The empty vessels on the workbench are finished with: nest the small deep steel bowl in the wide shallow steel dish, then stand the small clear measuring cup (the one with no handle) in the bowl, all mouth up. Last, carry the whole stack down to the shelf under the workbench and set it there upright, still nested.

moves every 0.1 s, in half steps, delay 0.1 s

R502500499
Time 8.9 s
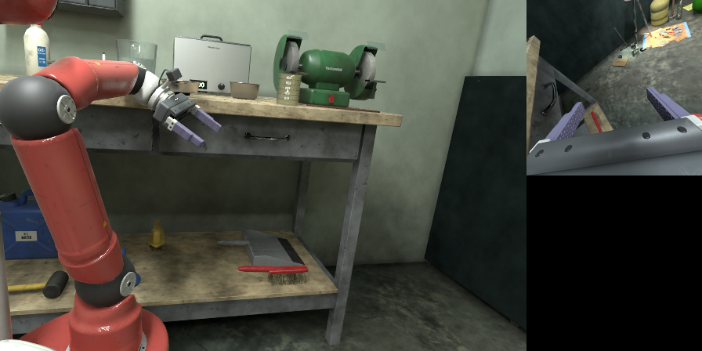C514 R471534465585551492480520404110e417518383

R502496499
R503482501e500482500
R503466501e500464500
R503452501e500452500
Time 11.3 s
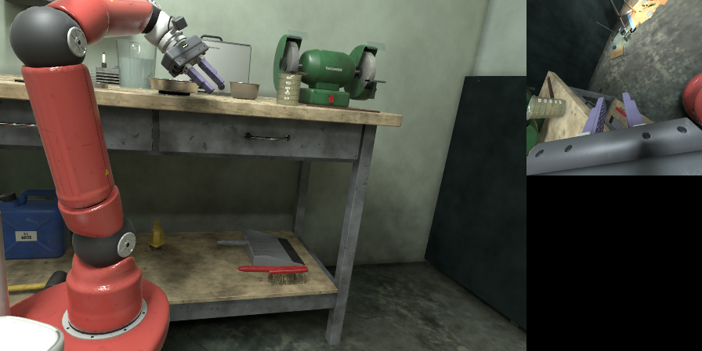C514 R472505472575566494448553433030e418492394

R503490510549536513500
R503492510549536513500
R501494511549538513500
R500496509547538514500
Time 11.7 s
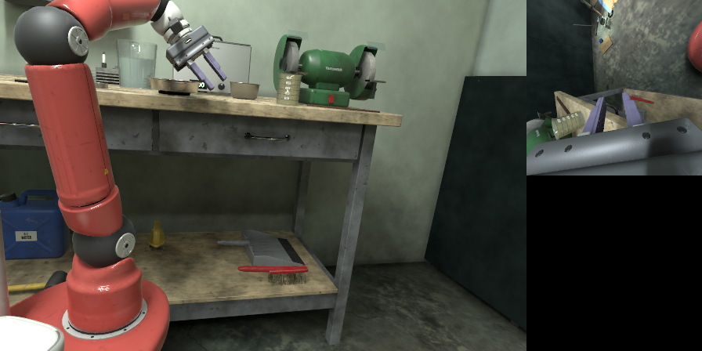C514 R472503474568574500430565470030e417492395

R498498510546538515500
R498498510546540515500
R497498513547540517500
R497496513547540517500
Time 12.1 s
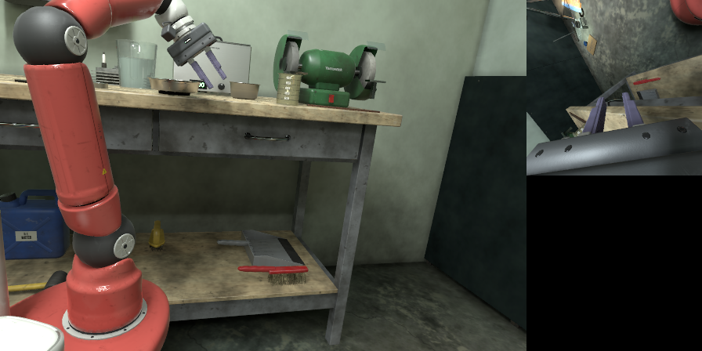C514 R472502477561579507421559512030e416492396

R498496514545542518500
R497496517543542519500
R496498520541542520500
R496496520541544520500
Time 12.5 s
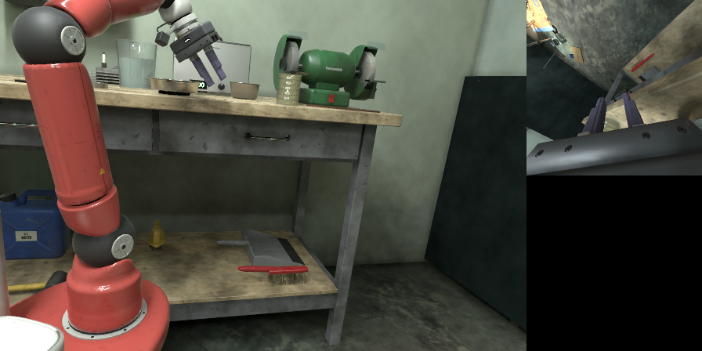C514 R471502480554583515424540552030e415492397

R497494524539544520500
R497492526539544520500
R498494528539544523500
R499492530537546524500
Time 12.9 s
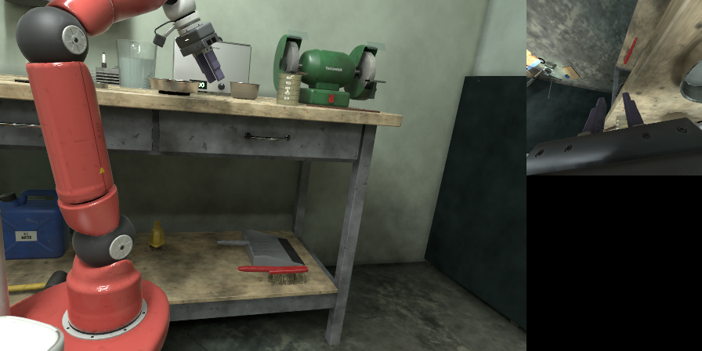C514 R470501485547585523441511580030e415491400

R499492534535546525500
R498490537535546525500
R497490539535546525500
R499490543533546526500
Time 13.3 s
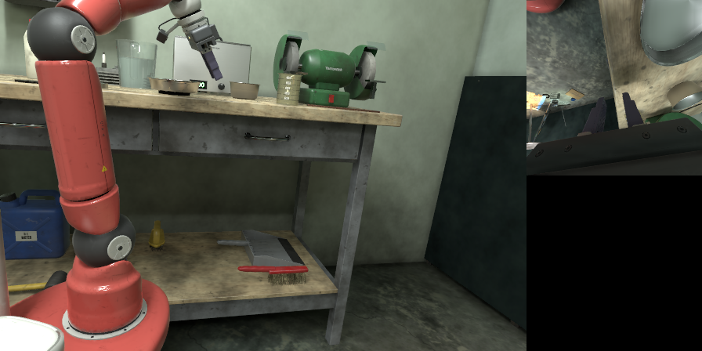C514 R469499493541586530472481594030e417491405

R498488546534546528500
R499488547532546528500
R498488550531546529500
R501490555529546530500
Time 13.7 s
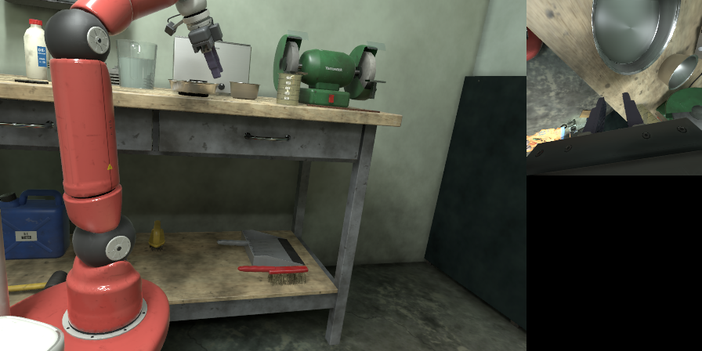C514 R468496503535586537509458590030e421490411

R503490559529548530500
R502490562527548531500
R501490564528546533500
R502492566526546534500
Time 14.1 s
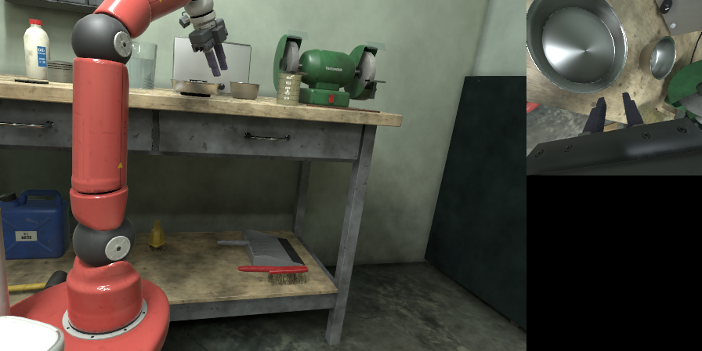C514 R468495516529586542547449572030e428490420

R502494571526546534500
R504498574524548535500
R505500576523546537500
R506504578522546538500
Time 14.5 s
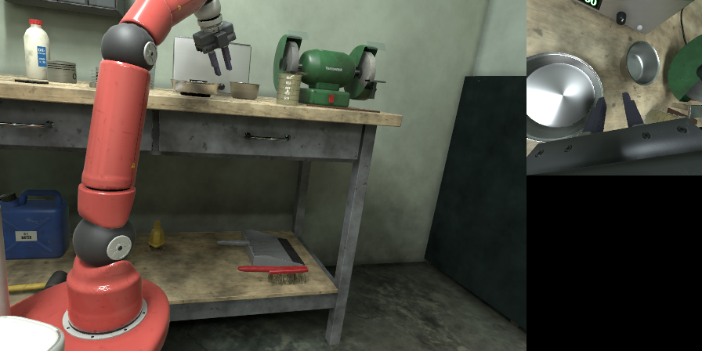C514 R469494531523585548578455542030e436492432

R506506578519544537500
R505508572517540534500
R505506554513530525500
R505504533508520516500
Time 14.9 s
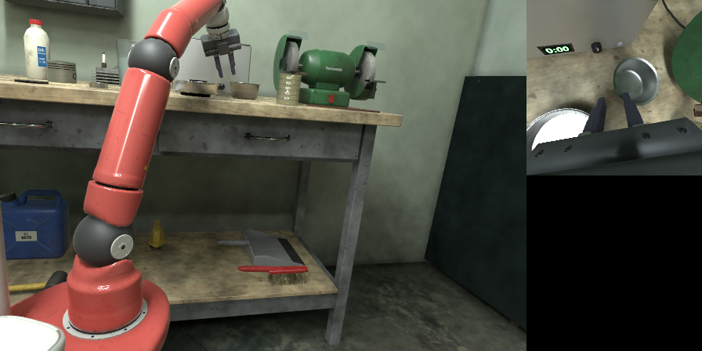C514 R470496546517584552595472514030e442496445

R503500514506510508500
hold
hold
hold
